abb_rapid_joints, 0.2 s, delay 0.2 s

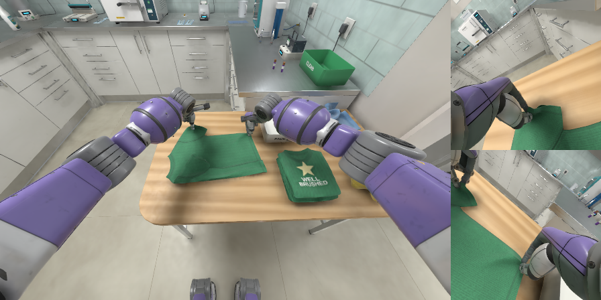R joints 87 25 -74 65 47 -54 36, 652 -110 824, -7 -1 -100, 98 17 -7, 0, tips 16 38 123, 17 54 124, 6 45 63, -10 43 56. L joints 82 16 -55 53 25 -65 51, 689 157 827, -4 -1 -100, -96 -29 5, 0, tips 16 -40 123, 17 -55 124, 6 -45 63, -10 -43 55. Torso joints 441. Base. Head 0 52. Camera 158 0 1318, 62 0 -78, 0 -100 0
T_ROB_R: MoveAbsJ [86.9,24.7,-74.2,65.3,46.7,-54.4,35.9], vmax, fine, tool0;
T_ROB_R: g_MoveTo 0.0;
T_ROB_R: Set_thumb [15.7,38.4,122.8];
T_ROB_R: Set_index [17.0,53.6,123.8];
T_ROB_R: Set_middle [6.4,45.0,62.9];
T_ROB_R: Set_ring [-10.1,42.9,55.5];
T_ROB_L: MoveAbsJ [82.0,16.0,-55.0,52.7,24.7,-64.8,50.6], vmax, fine, tool0;
T_ROB_L: g_MoveTo 0.0;
T_ROB_L: Set_thumb [15.7,-39.7,122.9];
T_ROB_L: Set_index [17.0,-55.3,123.9];
T_ROB_L: Set_middle [6.4,-45.0,62.8];
T_ROB_L: Set_ring [-10.0,-42.9,55.4];
Set_torso [441.4];
Set_base [0.0,0.0,0.0];
Set_head [-0.1,51.7];

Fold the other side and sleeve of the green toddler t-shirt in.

T_ROB_R: MoveAbsJ [86.2,26.3,-74.1,68.7,44.3,-53.9,38.3], vmax, fine, tool0;
T_ROB_R: Set_thumb [15.7,45.1,120.6];
T_ROB_R: Set_index [17.9,47.7,121.7];
T_ROB_R: Set_middle [6.4,45.0,62.8];
T_ROB_R: Set_ring [-10.1,42.1,56.2];
T_ROB_L: MoveAbsJ [80.8,18.7,-54.7,60.0,23.7,-67.8,52.4], vmax, fine, tool0;
T_ROB_L: Set_thumb [16.5,-46.3,120.8];
T_ROB_L: Set_index [17.6,-49.6,121.7];
T_ROB_L: Set_middle [6.4,-44.7,63.3];
T_ROB_L: Set_ring [-10.0,-43.0,55.3];
Set_base [0.0,0.1,0.0];
